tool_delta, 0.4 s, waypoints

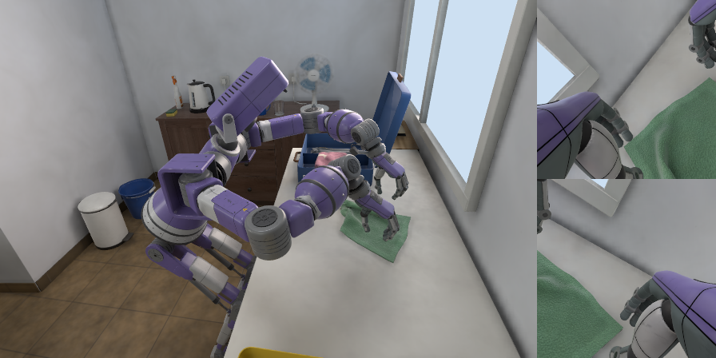R 275 600 717, -1 100 0, 92 1 -39, 36, tips 15 21 124, 21 72 126, 4 72 125, -13 73 122. L 362 587 891, 0 100 0, -78 -1 63, 36, tips 15 -21 124, 21 -72 125, 4 -72 125, -13 -73 121. Base. Camera 690, -4 49 87, 100 7 0

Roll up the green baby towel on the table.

R513524536501501504499t500500500i500500499m500500500r500500500 L494457544500500500499t500500500m500500500r500500500 B500500500
